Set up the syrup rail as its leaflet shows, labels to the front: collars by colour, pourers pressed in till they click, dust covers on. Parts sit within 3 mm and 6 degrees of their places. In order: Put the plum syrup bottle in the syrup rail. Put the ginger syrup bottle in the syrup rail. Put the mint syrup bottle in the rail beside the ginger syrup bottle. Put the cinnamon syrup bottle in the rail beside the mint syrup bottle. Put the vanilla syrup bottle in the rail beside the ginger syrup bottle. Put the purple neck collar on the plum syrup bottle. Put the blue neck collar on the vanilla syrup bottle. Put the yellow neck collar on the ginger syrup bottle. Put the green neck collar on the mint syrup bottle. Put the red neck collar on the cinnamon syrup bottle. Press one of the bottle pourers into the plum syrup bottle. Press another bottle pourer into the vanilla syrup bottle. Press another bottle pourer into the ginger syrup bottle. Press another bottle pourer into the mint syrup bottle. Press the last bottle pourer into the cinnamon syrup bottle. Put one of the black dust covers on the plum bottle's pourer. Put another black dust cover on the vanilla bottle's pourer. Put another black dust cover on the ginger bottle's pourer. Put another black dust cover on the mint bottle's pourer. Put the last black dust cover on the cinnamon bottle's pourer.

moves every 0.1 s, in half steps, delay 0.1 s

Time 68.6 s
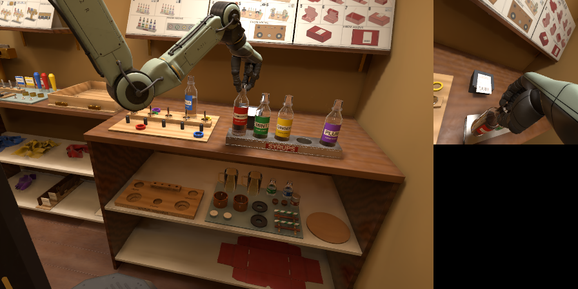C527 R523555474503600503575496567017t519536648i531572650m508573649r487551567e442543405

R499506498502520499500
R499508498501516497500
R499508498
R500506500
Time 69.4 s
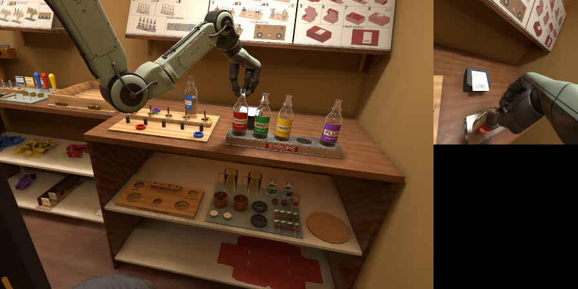C527 R523560474504600502583495556017t519536648i531572650m508573649r487551567e439544404

R498506501
R497504499
R499502498
R499502498
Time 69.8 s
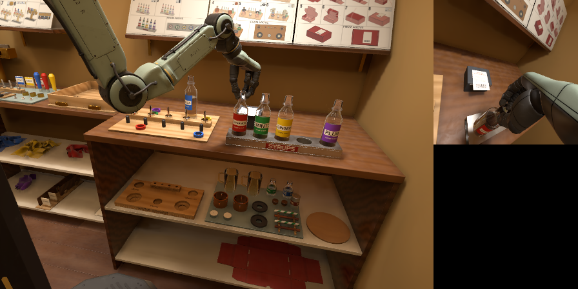C527 R523561474504600503583495556017t519536648i531572650m508573649r487551567e439544404

hold
hold
R500496500
hold
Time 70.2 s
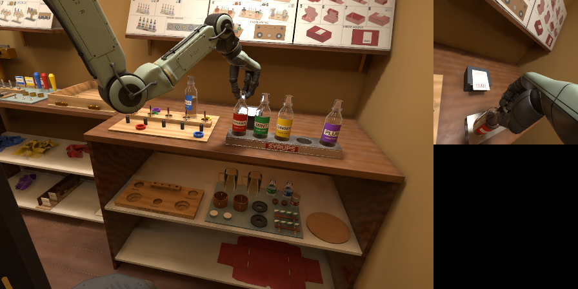C527 R523561474504600502583495556017t519536648i531572650m508573649r487551567e439544404

hold
hold
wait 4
R499500498t502517495i499491497m499492496
Rt501505499i500497499m500498499
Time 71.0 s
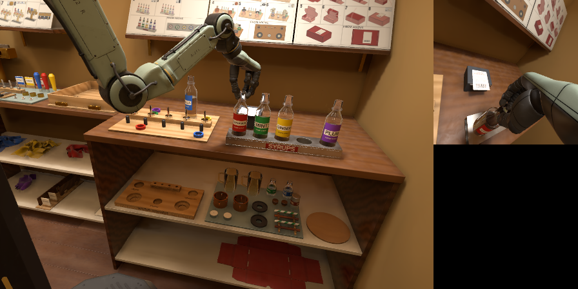C527 R523561474504600503583495556017t519536648i531572650m508573649r487551567e439544404

Rt500499500i500501500m500501500
hold
Rt500499500i499501500m500501500
hold
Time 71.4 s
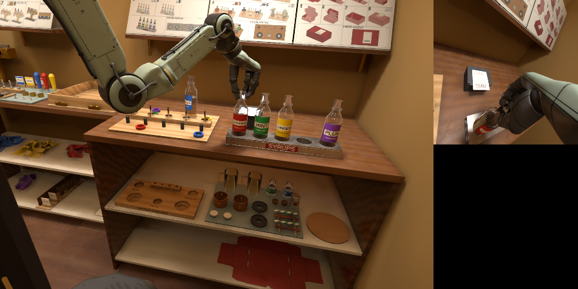C527 R523561474504600503583495556021t519534648i531574650m508575650r487551567e439544404

Rt500497500i500503500m500503500
Rt500496500i500504500m500504500
Rt500497500
Rt501500500i500503500m500503500r500499502
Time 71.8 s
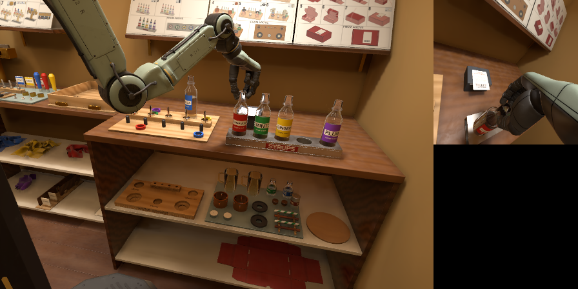C527 R523561474504600502583495556028t519531648i531578650m508579650r487551567e439544404

Rr500499506
Rr500497508
Rr500498508
Rr500499506
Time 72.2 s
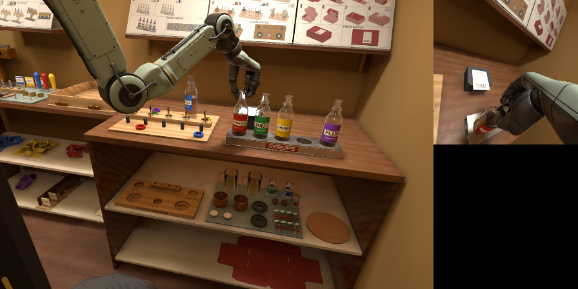C527 R523561474504600502583495556029t520532648i531580650m508580650r487548576e439544404

hold
R500496500t500498500i500503500m500502500r500500502
R501488502t500495500i500505500m500505500
R499478503i500505500
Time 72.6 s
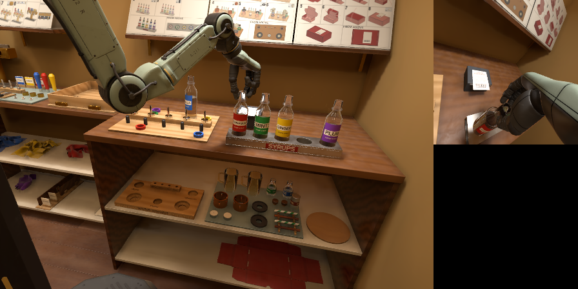C527 R523561474504600502583495556031t519531648i531581650m508581650r487548579e439544404

R496462505
R486452513500502500500
R469452534500504500500
R449460555499506503500
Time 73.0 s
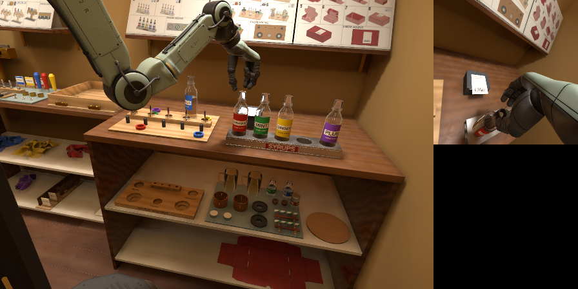C527 R520551478504600503583495555039t519527648i531585650m508585650r487548579e441543408

R437472567498508501500
R433482572500508500500
R431490573500508500500
R433496572500508500500
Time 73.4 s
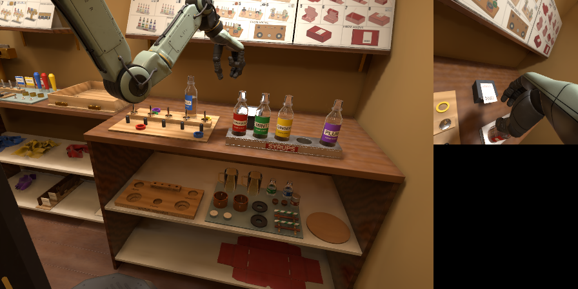C527 R505546493504600502587495549039t519527648i531585650m508585650r487548579e438541417

R433500572500508500500
R433502572501508502500
R431502573501508502500
R430504571500508500500
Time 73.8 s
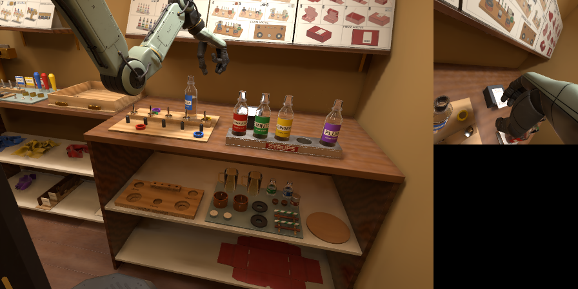C527 R490547509504600502590496543039t519527648i531585650m508585650r487548579e432538426

R431504573500508500500
R434506569500508500500
R440508563500508500500
R449510555501506502500
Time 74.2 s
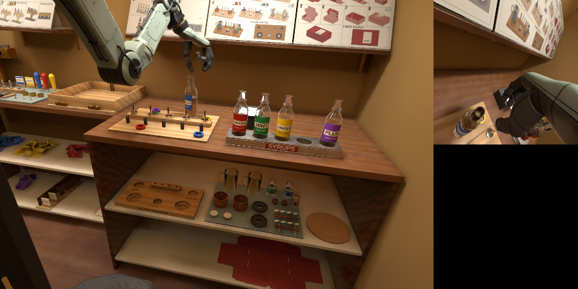C527 R475548525505600501593495537039t519527648i531585650m508585650r487548579e427534436

R464510537501504502500
R482508520
R492504507
hold
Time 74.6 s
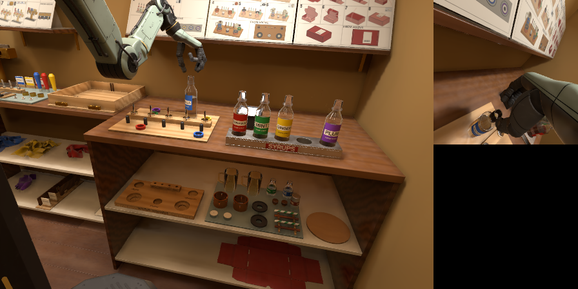C527 R470550530504600501593496535039t519527648i531585650m508585650r487548579e424532440

hold
hold
hold
R500514500
R502528499
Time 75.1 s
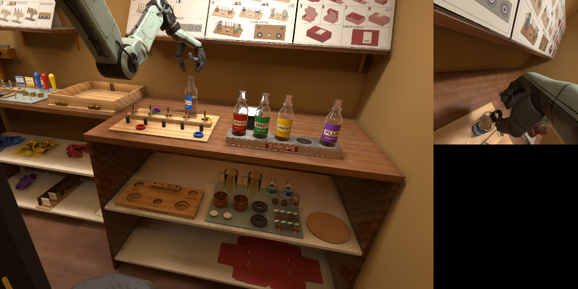C527 R470550530504600501593496535039t519527648i531585650m508585650r487548579e424532439

R502534499
R500536500
R500532500
R499528498
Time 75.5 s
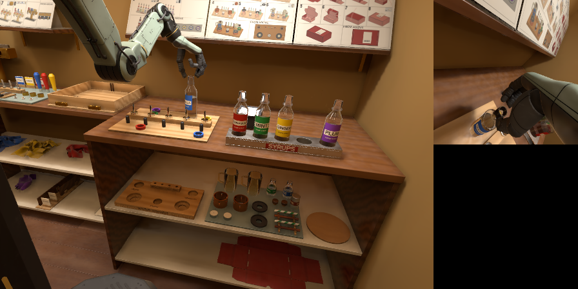C527 R470557530504600501593496535039t519527648i531585650m508585650r487548579e424534437

R499516498
hold
hold
Rt500502500i500498500m500499500
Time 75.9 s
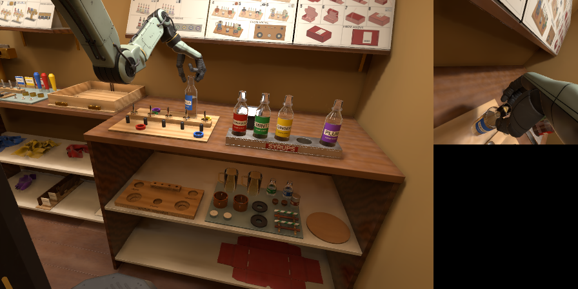C527 R470561530504600501593496536039t519527648i531585650m508585650r487548579e424535436

Rt500505500i500495500m500495500
hold
Rt500504500i500495500m500495500
Rt500503500i500495500m500495500
Rt500503500i500495500m500495500
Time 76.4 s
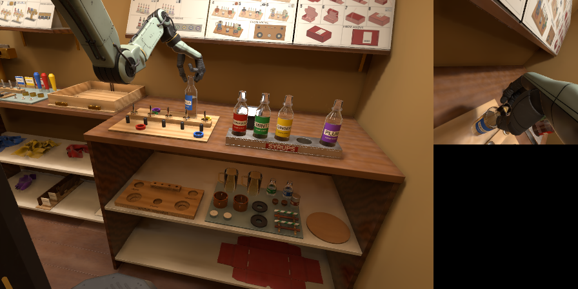C527 R470561530504600501593496536029t520532648i531580650m508580650r487548579e424535436

Rt500503500i500495500m500495500
Rt500504500i500495500m500495500
Ri500495500m500499500
R500500500t500504499i499498499m500498499
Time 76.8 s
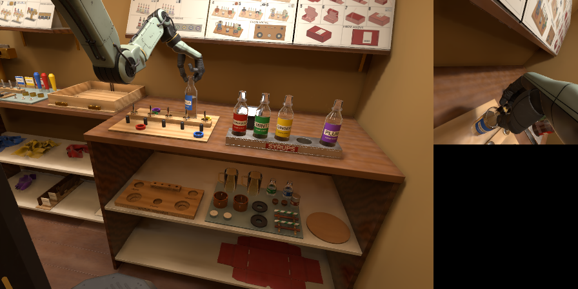C527 R470561530504600501593496536020t520535649i531574650m508574650r487548579e424535436

Rt501514496i498494498m500494497r500501497
Rt502523492i498489496m500489495r500500496
Rt502525492i498487496m499488495
Ri498486495m499487495r500500497
Rt502524492r500500497
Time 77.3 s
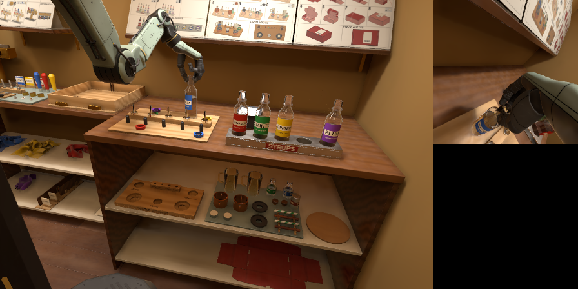C527 R470561530504600501593496535017t520537648i531573650m508574649r487548576e424535436

Rr500500497
Rr500501497
Rr500501497
R500494500
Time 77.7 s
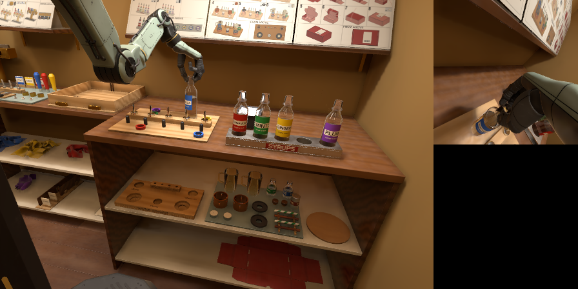C527 R470561530504600501593496536017t520537648i531573650m508573650r487549572e424535436

R500486500r500501497
R502470499502498499500
R503452498502496499500
R513436495500492500500r500501499
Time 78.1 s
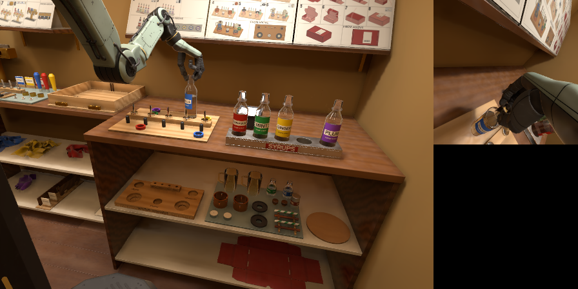C527 R470557530504600502593496537017t520537648i531573650m508573650r487550568e424534437

R525422492500490500500
R541424487500488500500
R560438479498486501500
R577458473500486500500
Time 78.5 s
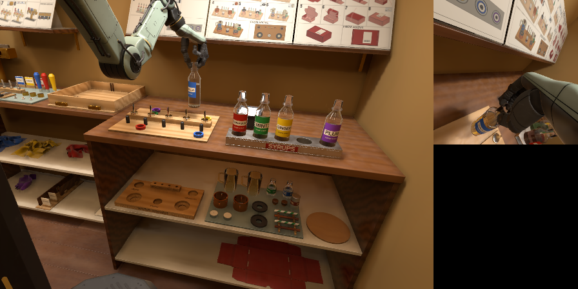C527 R477542528504600502590496544017t520537648i531573650m508573650r487551568e430531440

R591474470500488500500
R596486467500488500500
R600492465500486500500
R600496465502488499500
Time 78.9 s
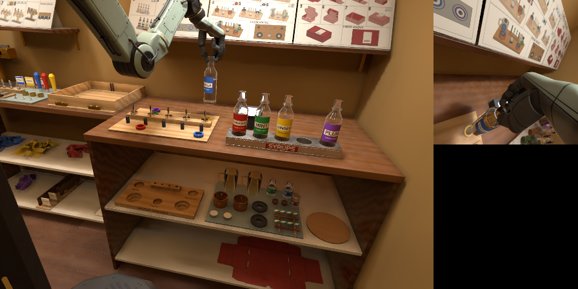C527 R498538521503600502585496553017t520537648i531573650m508573650r487551568e442530437

R600498465502488499500
R599502463502488499500
R601502462502488499500
R600502460500488500500
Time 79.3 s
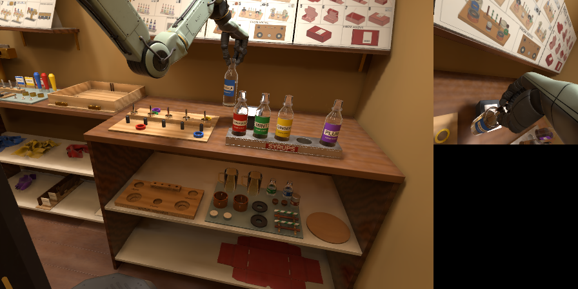C527 R520539513503600502579496561017t520537648i531573650m508573650r487551568e454527432

R599504458502488499500
R597504459502488499500
R595504456501488497500
R594504454501488497500
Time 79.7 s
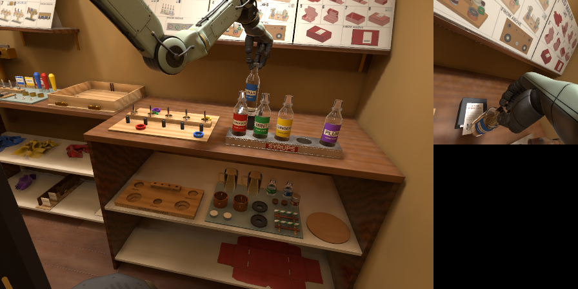C527 R543540505502600502572497569017t520537648i531573650m508573650r487551568e466522428

R592506451502488499500
R590506445502488499500
R587506439502488499500
R580504435502488499500
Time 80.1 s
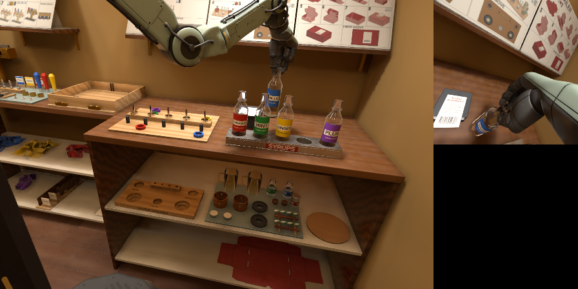C527 R563543493502600503565496576017t520537648i531573650m508573650r487551568e479515422

R571504428500488500500
R562506420500488500500
R552508419501488497500
R540512426501488497500
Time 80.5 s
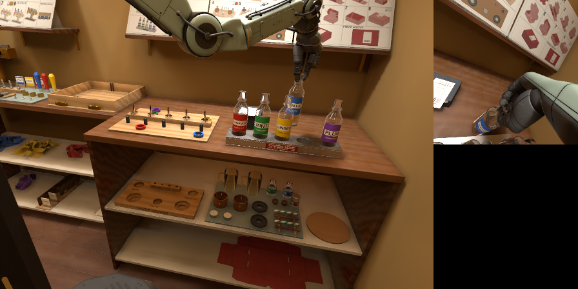C527 R579545477502600503558496582017t520537648i531573650m508573650r487551568e488509413

R529516434500490500500
R520516451500494500500
R511514468500496500500
R504508484
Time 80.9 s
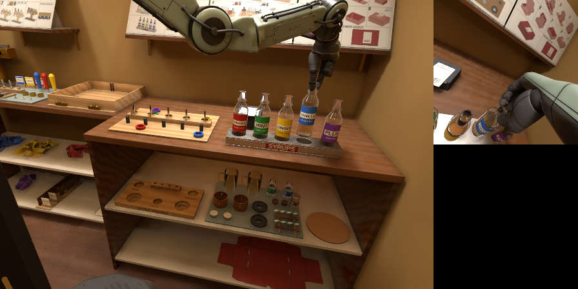C527 R585549464502600504552496585017t520537648i531573650m508573650r487551568e492507407

R501502495499498498500
R499500498
hold
hold
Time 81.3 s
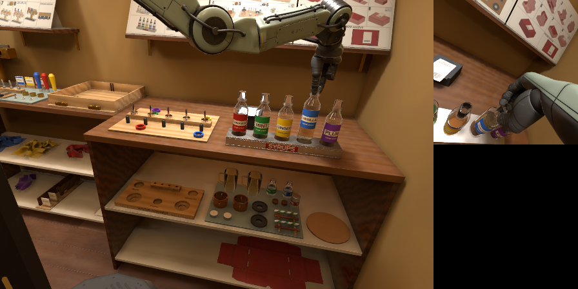C527 R586551462502600503551496586017t520537648i531573650m508573650r487551568e492507407

hold
hold
hold
hold
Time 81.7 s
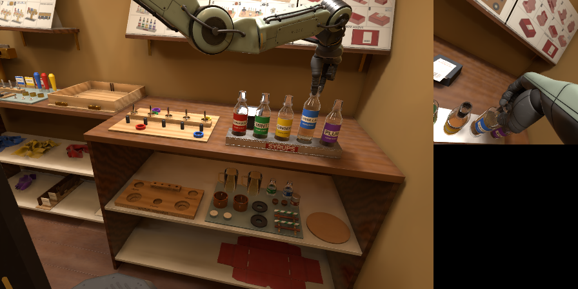C527 R586551462502600503551496586017t520537648i531573650m508573650r487551568e492507407

R497494499
hold
hold
hold
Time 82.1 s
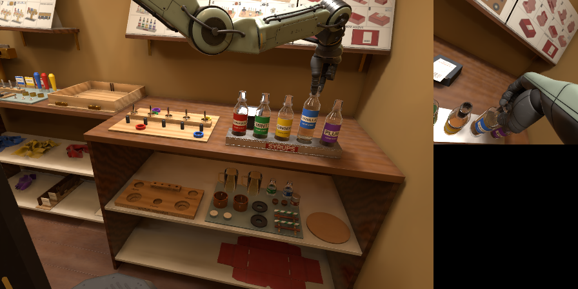C527 R586551462502600503551496586017t520537648i531573650m508573650r487551568e492507407

hold
R499498498
R499502498
R499504498
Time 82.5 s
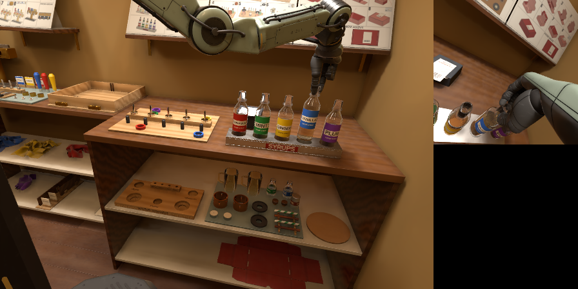C527 R586551462502600503551496586017t520537648i531573650m508573650r487551568e492507407

R499504498
R499504498
R500506500
R500506500502496499500
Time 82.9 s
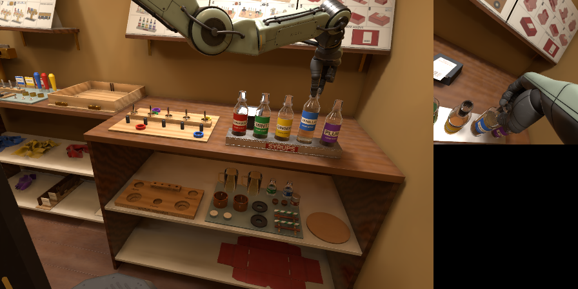C527 R586553462502600503551496586017t520537648i531573650m508573650r487551568e492507407

R500506500502492499500
R499506498500486500500
R499506498500482500500
R499506498501480502500
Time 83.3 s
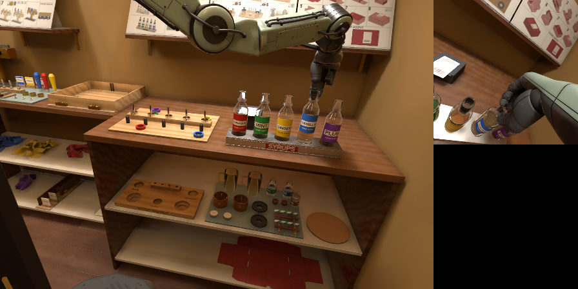C527 R586555462502600504545496589017t520537648i531573650m508573650r487551568e493505406

R500506500500484500500
R498506501
R497506502
R497506502
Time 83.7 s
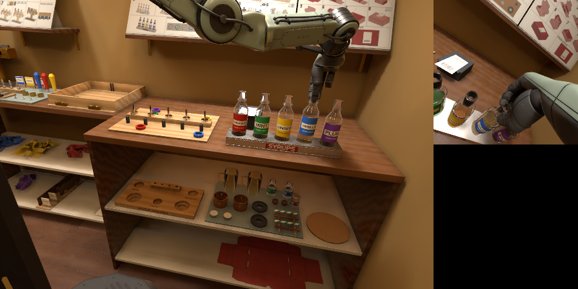C527 R586558462502600504535496593017t520537648i531573650m508573650r487551568e496501406

R498506501
R499506498
R499506498
R500506500
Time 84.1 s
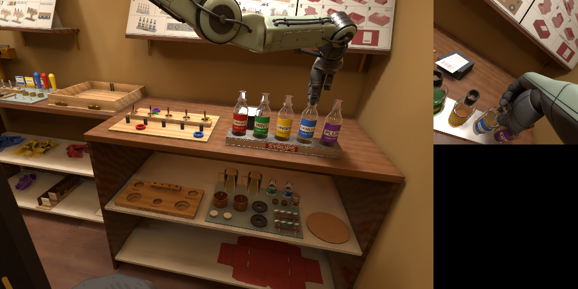C527 R586560462502600504536496593017t520537648i531573650m508573650r487551568e496501406

R498504501
R498500501
R499500498t501525492
hold
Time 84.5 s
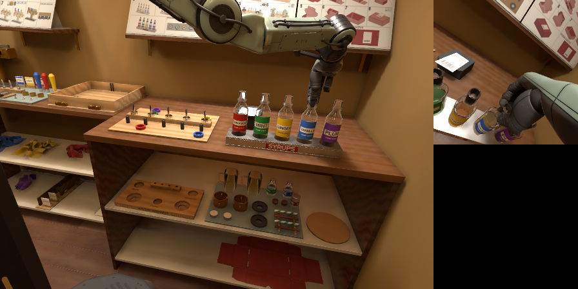C527 R586561462502600504535496593017t520537648i531573650m508573650r487551568e496501406

hold
hold
R498504501t501513496i499494498m500494497
Rt501500500i500499500m500499500
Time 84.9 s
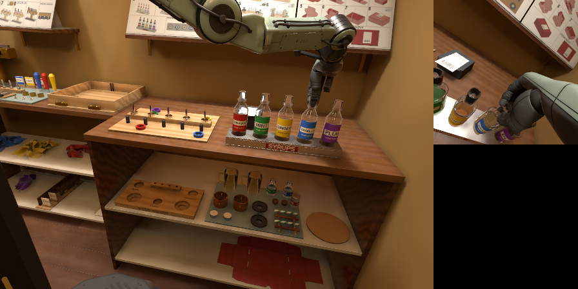C527 R586561462502600504536496593017t519537648i531573650m508573650r487551568e496501406

Rt500499500i500501500m500501500
hold
Rt500500499i500501500m500501500
Ri500501500m500501500
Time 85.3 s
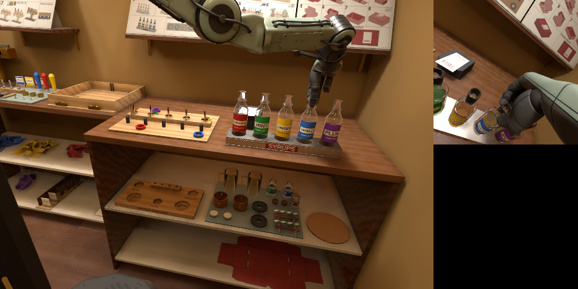C527 R586562462502600504536496593021t519535649i531575650m508575650r487551568e496501406

Rt500496500i500505500m500505500r500500501
Rt500495501i500506500m500506500r500498505
Rt500496501m500504500r500499506
Rt500500501i500501500r500499506
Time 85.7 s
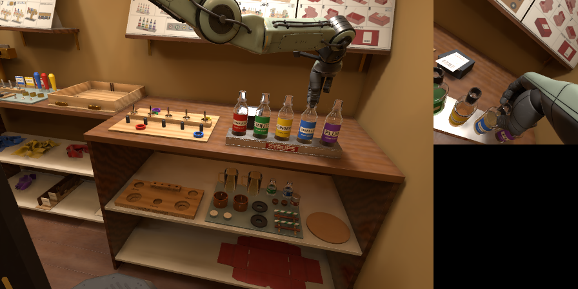C527 R586562462502600504536496593030t519531649i531580650m508580650r487550571e496501406

Rt500501500r500499506
Rr500499505
Rr500499504
hold
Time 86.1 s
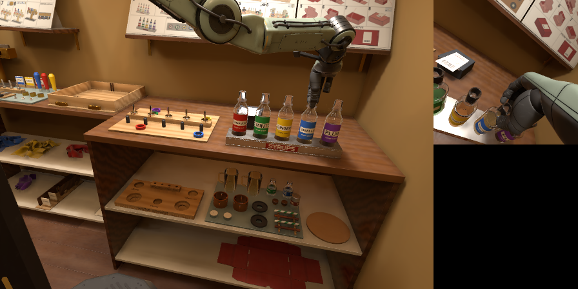C527 R586562462502600504536496593030t520532649i531580650m508581650r487549578e496501406

hold
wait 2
R502500499
hold
R500500500
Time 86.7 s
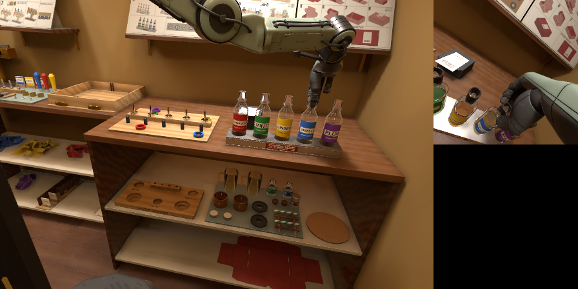C527 R586562462502600504536496593030t520532649i531580650m508581650r487548579e496500406

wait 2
R500486500t500499500i500502500m501501500
R500470500t500495500i500505500m501505500
R498456501t500492500i500508500m500508500
R491446505t500490500i500510500m500510500
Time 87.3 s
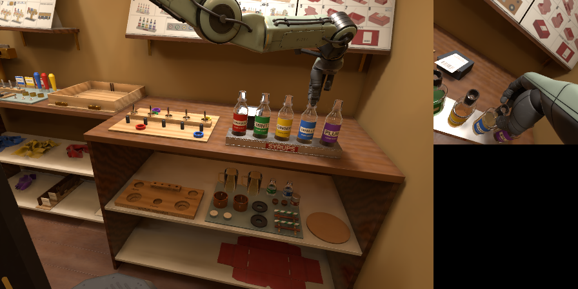C527 R586558462502600504536496593036t519529649i531583650m508584650r487548579e496501406

R476444514
R459446522499502503500
R443460529499504503500t500499500
R428476540500504500500
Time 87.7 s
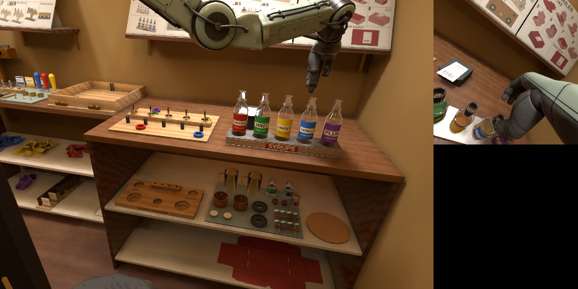C527 R580545466502600504537496593052t519521649i531592650m508592650r487548579e491508408

R416496547500506500500
R413510549499506503500
R410520548499504503500
R412526547498504501500
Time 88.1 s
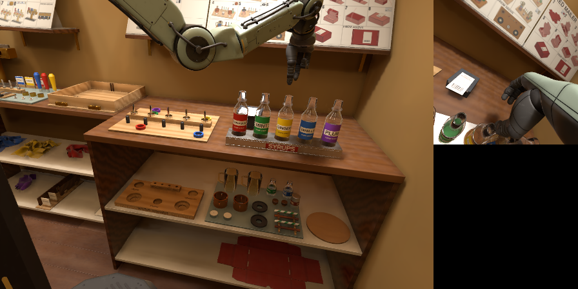C527 R561545476502600504541495591052t519521649i531592650m508592650r487548579e477521412

R413530549498504501500
R414530548501504502500
R413528546501506502500
R413528546
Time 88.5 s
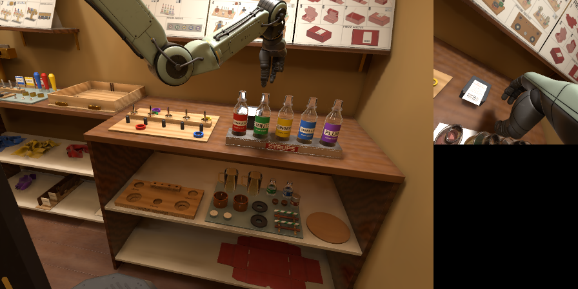C527 R542551486502600504544496590052t519521649i531592650m508592650r487548579e462531414

R414528548498504501500
R414530548498506501500
R414530548501506502500
R413530546501504502500
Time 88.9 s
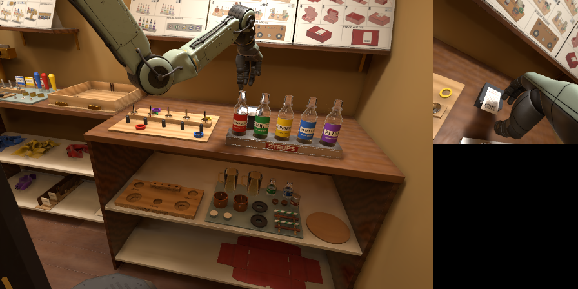C527 R522558497502600503548496588052t519521649i531592650m508592650r487548579e450537416

R413528546500504500500
R413528546500504500500
R413528546500504500500
R414528548500506500500
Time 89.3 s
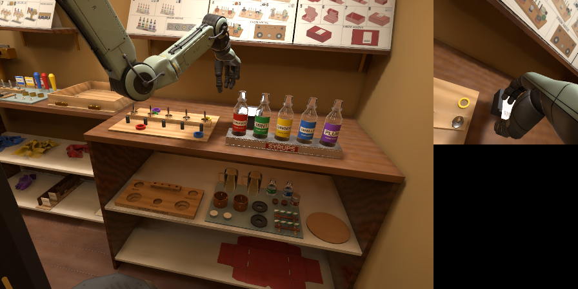C527 R503564507502600503551496586052t519521649i531592650m508592650r487548579e438541416

R414530548501506502500
R414528548501504502500
R413528546500504500500
R413528546500504500500
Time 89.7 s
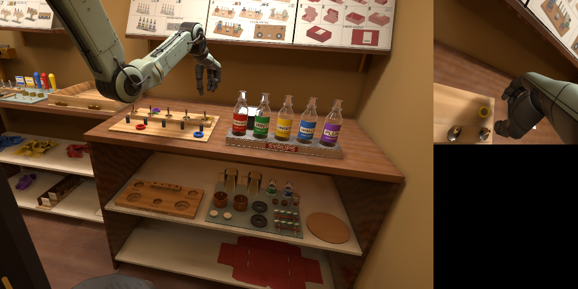C527 R486570516502600503555497584052t519521649i531592650m508592650r487548579e432542417

R413530546500504500500
R414528548500506500500
R413528546501506502500
R413528546501504502500
